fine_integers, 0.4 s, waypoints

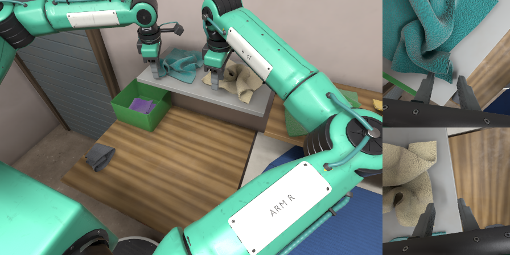R 630 -187 424, 11 -1 -99, -99 0 -11, 39. L 650 48 388, 9 3 -100, -92 -39 -10, 38. Base. Camera 119 -328 808, 60 27 -75, 41 -91 -1
62952,-18679,42373,-21656,21752,-1240,3873,64977,4847,38845,-25542,16903,-955,3848,0,0,0

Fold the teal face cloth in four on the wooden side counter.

62934,-18686,42382,-21656,21752,-1241,3873,65123,4886,37500,-25534,16919,-956,3848,-19,-6,-2
